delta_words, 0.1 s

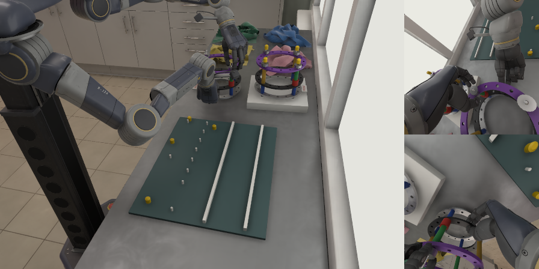R 27 588 1035, 19 31 93, -6 95 -30, 0, tips 15 39 123, 23 54 125, 6 53 126, -10 43 56, -22 42 51. L 88 501 1055, 0 100 0, -48 0 88, 34, tips 15 -22 124, 24 -72 125, 6 -72 125, -10 -40 66, -21 -39 60. Base. Camera 641, -3 62 79, 100 4 0

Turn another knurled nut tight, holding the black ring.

R right 0 tipaway 0t502525489i499491497m498476482r500499500l500500500 L left 1 ccw 17 close 1t500500500i500500500m500500500r500500499l500500500 B500500500
